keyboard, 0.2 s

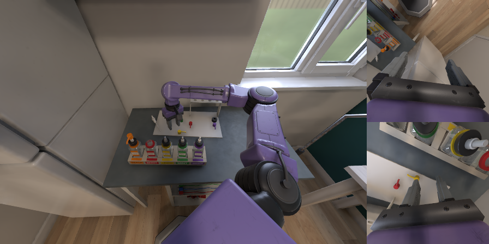R -51 489 447, 0 100 -1, -83 -1 -55, 40. L -399 119 26, 0 100 0, -79 0 -61, 94. Base. Head -38 46. Camera 652, 0 72 69, 100 0 0

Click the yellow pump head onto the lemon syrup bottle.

R> d12 f40 w33 q16
